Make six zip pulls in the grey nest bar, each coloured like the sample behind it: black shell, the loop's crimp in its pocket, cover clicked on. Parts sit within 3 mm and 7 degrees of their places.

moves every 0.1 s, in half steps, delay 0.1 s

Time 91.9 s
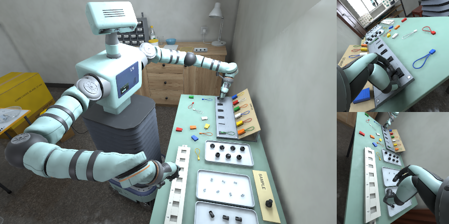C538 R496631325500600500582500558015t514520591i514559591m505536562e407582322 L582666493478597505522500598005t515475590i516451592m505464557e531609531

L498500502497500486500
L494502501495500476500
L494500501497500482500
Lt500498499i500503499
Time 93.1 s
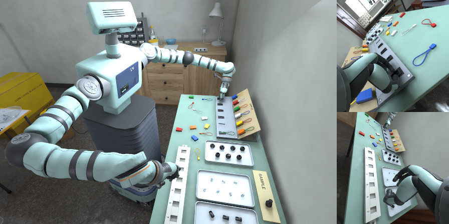C538 R496631325500600500582500558015t514520591i514559591m505536562e407582322 L582667493490599503522499598005t515475590i515451592m505464557e528609538

Lt499507500i499491499m500500502
Lt499505500m500500504
Lt499502500m500500504
hold
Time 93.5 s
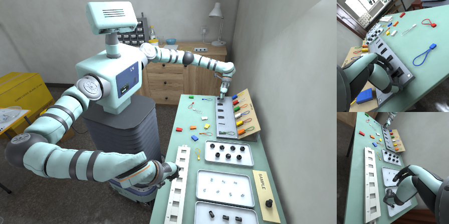C538 R496631325500600500582500558015t514520591i514559591m505536562e407582322 L582667492490599503522499598015t514481590i514442591m505464560e528609538

Lt500499500m500500502
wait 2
L498476502t501495500i501504500
L496452503498500498500t500498500i500502500m500500499
L483436505495498497500m500499500
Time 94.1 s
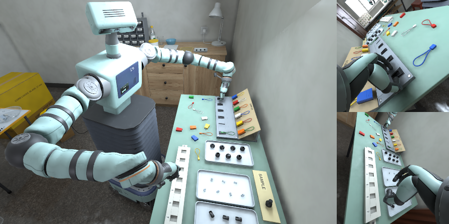C538 R496631325500600500582500558015t514520591i514559591m505536562e407582322 L582665493490599503522499598014t514479591i514442591m505464562e528608538

L465430511493496495500t500501500
L438450516491494496500t500499499i500502499m500500499
L414476521491494496500t500499500i500501500m500500501e439462585
L411496523491496496500t500498500i500502500m500500499
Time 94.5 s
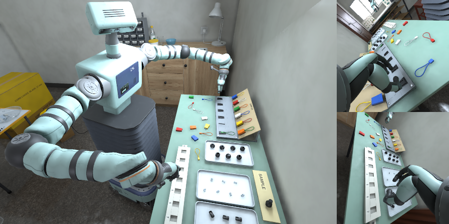C538 R496631325500600500582500558015t514520591i514559591m505536562e407582322 L575653494493600499519502598012t514478590i514444591m505463562e522601551

L418510520491496496500i500501501m500500501
L443526513493496497500i500501500
L469536508496498499500t500498499i500502499m500500498
L485532505496498499500t500501500i500501500m500499500
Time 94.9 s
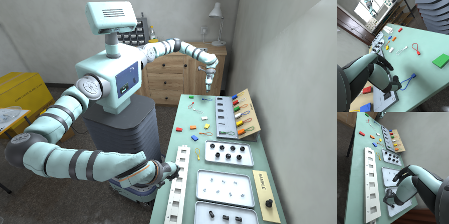C538 R496631325501600500582500558015t514520591i514559591m505536562e407582322 L559655498498600493516507598009t514476590i514445591m505464562e510595565

L494524503t500499499i500502499m500500499
Li500502500m500500498
L498502500t500500501i500500501m500500501
Li500499501
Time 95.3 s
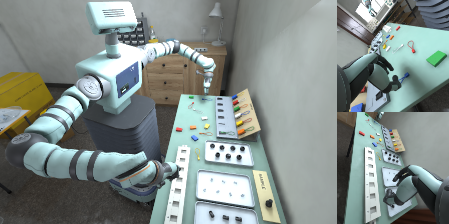C538 R496631325500600500582500558015t514520591i514559591m505536562e407582322 L557661499498600491515509598007t514475589i515447591m505463560e508598565

hold
L498496500
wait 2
L490510500
L484522499
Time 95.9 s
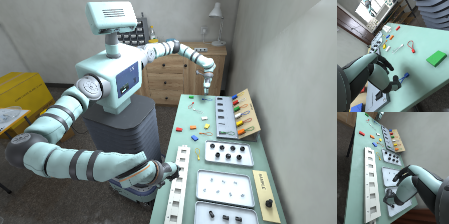C538 R496631325500600500582500558015t514520591i514559591m505536562e407582322 L557661499498600492515509598009t514475591i515445592m505463562e508598565

L484526499
L488526500500498500500
L494524499
L498520500
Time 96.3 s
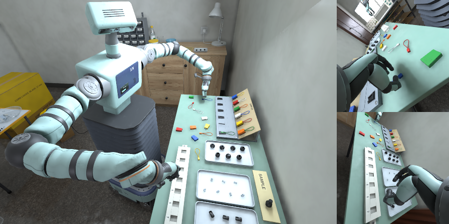C538 R496631325500600500582500558015t514520591i514559591m505536562e407582322 L554667498498600491515509599009t514475591i515445592m505463562e507601566

L498512500
L496506501
L498502502
hold
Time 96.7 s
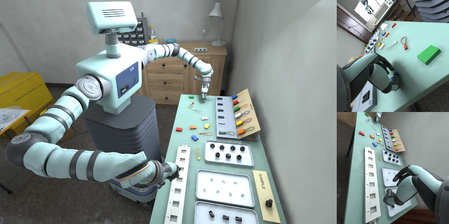C538 R496631325500600500582500558015t514520591i514559591m505536562e407582322 L554671498498600491514509599009t514475591i515445592m505463562e507603565

L498498500
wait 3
Lt500495500i500505500
hold
Li501505500
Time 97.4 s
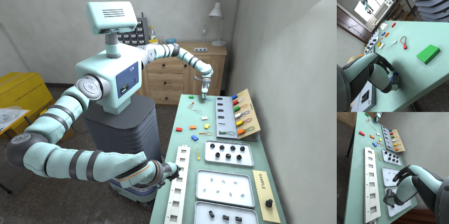C538 R496631325500600500582500558015t514520591i514559591m505536562e407582322 L554671498498600492514509599005t514473591i515448592m505463562e507603565

Li501505500
Li501505500
Lt500498500i500505500
Lt501501499i500501499
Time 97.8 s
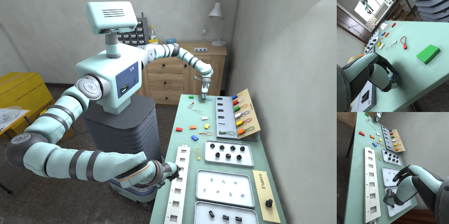C538 R496631325500600500582500558015t514520591i514559591m505536562e407582322 L554671498498600492514509599000t514471591i516453592m505463562e507603565

Lt501499498i500501498m500500499
Lt501498498i501503498m500500498
hold
Lt500498500m500500498
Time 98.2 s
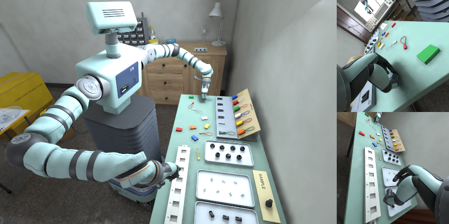C538 R496631325500600500582500558015t514520591i514559591m505536562e407582322 L554671498498600492514509599000t515471590i516453592m505463561e507603565

hold
Li500502499
L498486502
L498464500501500504500
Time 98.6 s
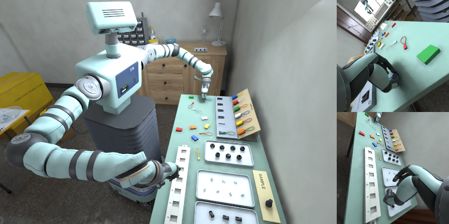C538 R496631325500600500582500558015t514520591i514559591m505536562e407582322 L554671498498600492514509599000t515471591i516454592m505463559e507603565

L500440498501500506500
L503418493505500505500
L509422472507500505500
L520450437509502502500
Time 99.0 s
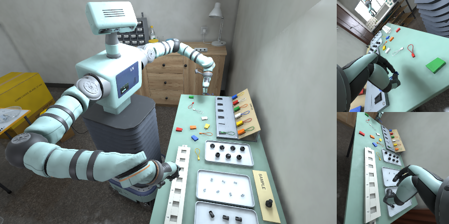C538 R496631325500600500582500558015t514520591i514559591m505536562e407582322 L555657497495600495514506599000t515471591i516454592m505463559e508596566

L532474414510502500500
L535488406510500498500
L532494404507500497500
L532494404507502497500
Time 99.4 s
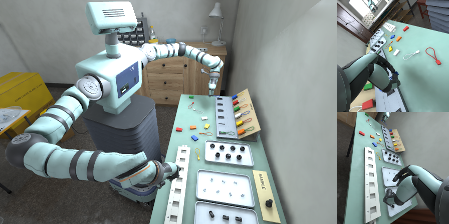C538 R496631325500600500582500558015t514520591i514559591m505536562e407582322 L562653478494600502515499599000t515471591i516454592m505463559e519599555

L533496406510502498500
L533498406509500496500
L531502408509500494500
L528504415509502492500
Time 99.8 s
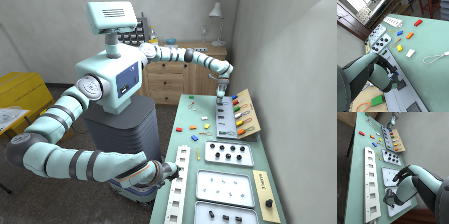C538 R496631325500600500582500558015t514520591i514559591m505536562e407582322 L570652458496599510516491598000t515471591i516454592m505463559e531604535

L522512433506502487500e520504427
L514526455503500483500e508510456
L506530477501500482500
L499526494498500480500
